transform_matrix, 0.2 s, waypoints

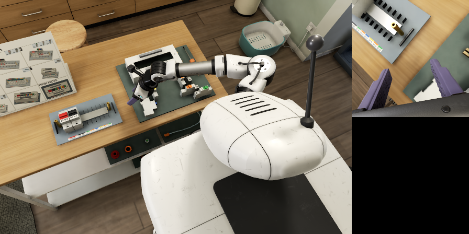R 653 102 128, 21 46 -86, 79 -60 -12, 62. Base. Camera 74 230 1118, 38 -24 -89, -40 -91 8
matrix: 0.569 0.794 0.213 0.653 0.661 -0.596 0.456 0.102 0.489 -0.119 -0.864 0.128; gripper: 0.062
base: 0.000 0.000 0.000

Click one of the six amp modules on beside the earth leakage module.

matrix: 0.703 0.656 0.274 0.644 0.560 -0.748 0.357 0.041 0.439 -0.097 -0.893 0.128
